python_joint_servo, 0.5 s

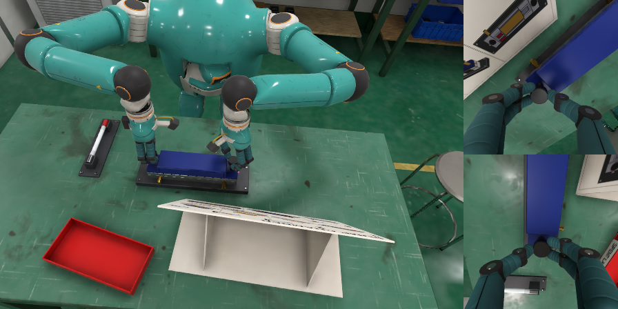R joints 126 60 -73 100 104 -96 63, 511 -109 106, 0 0 -100, 99 11 0, 19, tips 0 -18 145, 12 18 146, -12 17 146. L joints 123 59 -69 99 -78 99 -65, 512 108 107, 0 1 -100, -71 -71 0, 19, tips 0 18 145, 12 -16 146, -12 -19 147. Torso joints 325. Base. Camera 970 96 757, -59 1 -81, -6 100 6
right.servo_j([2.202, 1.044, -1.272, 1.748, 1.810, -1.679, 1.102])
right.gripper.move(0.019)
right.move_thumb(0.000, -0.018, 0.145)
right.move_index(0.012, 0.018, 0.146)
right.move_middle(-0.012, 0.017, 0.146)
left.servo_j([2.150, 1.022, -1.197, 1.733, -1.363, 1.731, -1.133])
left.gripper.move(0.019)
left.move_thumb(0.000, 0.018, 0.145)
left.move_index(0.012, -0.016, 0.146)
left.move_middle(-0.012, -0.019, 0.147)
torso.move(0.325)
base.move(0.000, 0.000, 0.000)

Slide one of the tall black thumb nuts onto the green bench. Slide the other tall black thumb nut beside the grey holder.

right.servo_j([2.156, 1.026, -1.206, 1.740, 1.781, -1.720, 0.010])
right.gripper.move(0.004)
right.move_thumb(0.000, -0.003, 0.139)
right.move_index(0.012, 0.007, 0.142)
right.move_middle(-0.012, 0.007, 0.142)
left.servo_j([2.204, 1.047, -1.278, 1.747, -1.328, 1.677, -0.039])
left.gripper.move(0.004)
left.move_thumb(0.000, 0.004, 0.139)
left.move_index(0.012, -0.008, 0.143)
left.move_middle(-0.012, -0.007, 0.143)
